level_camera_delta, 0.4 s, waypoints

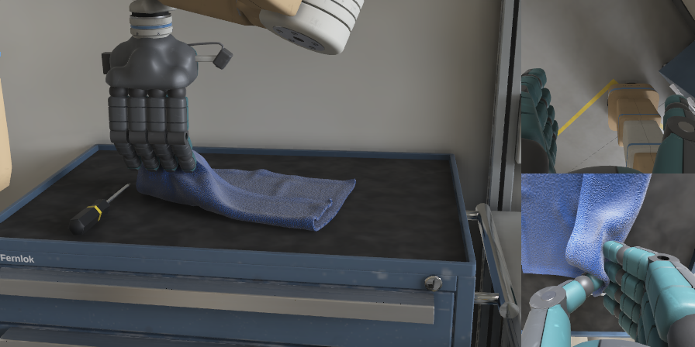R -158 324 1066, 0 100 1, -18 1 -98, 0, tips 0 -19 180, 43 4 184, 14 4 184, -14 4 184, -43 4 184. L -933 310 862, 0 100 0, 82 0 57, 156, tips 0 97 180, 43 -93 183, 14 -93 183, -14 -93 183, -43 -93 183. Camera 407, -1 32 95, 100 3 0

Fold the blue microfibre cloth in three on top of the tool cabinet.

R495509489499500500500t500530485i500487494m500487494r500487494l500487494 L500500500500500500500
